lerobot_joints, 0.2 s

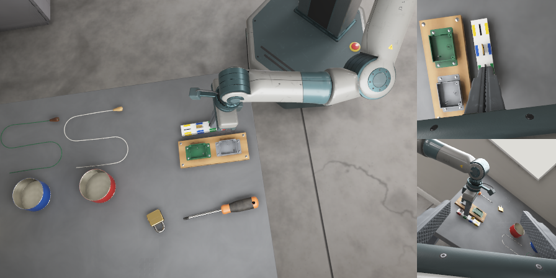R joints 47 35 -19 141 -113 81 -6, 540 -90 370, 56 73 -40, 82 -40 41, 128. L joints 54 24 -51 85 -127 91 4, 717 138 33, 20 -17 -97, -64 -77 0, 1. Torso joints 762. Camera 942 468 1214, -14 -25 -96, -67 73 -9
{"right_j1.pos": 46.9, "right_j2.pos": 35.4, "right_j3.pos": -18.6, "right_j4.pos": 141.2, "right_j5.pos": -113.4, "right_j6.pos": 81.5, "right_j7.pos": -6.2, "right_grip.pos": 100, "left_j1.pos": 54.4, "left_j2.pos": 24.2, "left_j3.pos": -51.0, "left_j4.pos": 85.0, "left_j5.pos": -126.7, "left_j6.pos": 91.2, "left_j7.pos": 4.4, "left_grip.pos": 1, "t1.pos": 761.8}

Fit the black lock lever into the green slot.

{"right_j1.pos": 46.9, "right_j2.pos": 35.4, "right_j3.pos": -18.6, "right_j4.pos": 141.1, "right_j5.pos": -113.4, "right_j6.pos": 81.4, "right_j7.pos": -6.2, "right_grip.pos": 100, "left_j1.pos": 54.3, "left_j2.pos": 24.2, "left_j3.pos": -51.0, "left_j4.pos": 84.7, "left_j5.pos": -126.8, "left_j6.pos": 90.9, "left_j7.pos": 4.2, "left_grip.pos": 0, "t1.pos": 761.7}
